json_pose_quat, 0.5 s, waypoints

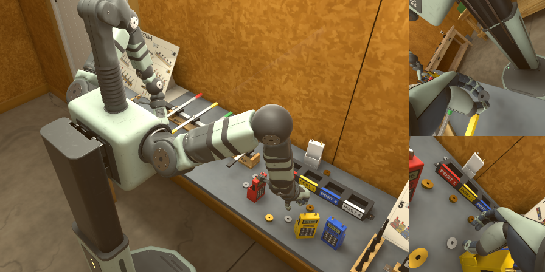R 374 -446 75, 0 0 -100, 97 -25 0, 33, tips 13 17 104, 20 62 105, 5 62 105, -8 34 55. L 313 151 78, 0 0 -100, 50 87 0, 19, tips 13 -24 105, 20 -56 105, 5 -55 105, -8 -35 50. Base. Camera -377 -761 1031, 55 53 -65, 68 -73 -2
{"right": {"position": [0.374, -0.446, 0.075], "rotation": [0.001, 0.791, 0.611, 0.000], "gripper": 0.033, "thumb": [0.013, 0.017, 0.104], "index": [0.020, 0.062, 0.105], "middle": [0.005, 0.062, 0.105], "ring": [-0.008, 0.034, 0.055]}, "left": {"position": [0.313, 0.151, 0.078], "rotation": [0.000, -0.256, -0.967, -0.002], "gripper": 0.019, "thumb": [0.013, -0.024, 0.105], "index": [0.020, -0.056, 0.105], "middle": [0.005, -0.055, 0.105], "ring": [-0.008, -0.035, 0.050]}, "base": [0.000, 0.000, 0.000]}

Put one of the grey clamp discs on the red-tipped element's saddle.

{"right": {"position": [0.363, -0.448, 0.058], "rotation": [0.001, 0.818, 0.576, 0.000], "index": [0.020, 0.063, 0.105], "middle": [0.005, 0.063, 0.105], "ring": [-0.008, 0.034, 0.056]}, "left": {"position": [0.357, 0.188, 0.149], "rotation": [0.001, 0.056, -0.998, 0.000], "gripper": 0.016, "thumb": [0.013, -0.025, 0.104], "index": [0.020, -0.054, 0.105], "middle": [0.005, -0.054, 0.105], "ring": [-0.008, -0.034, 0.052]}}
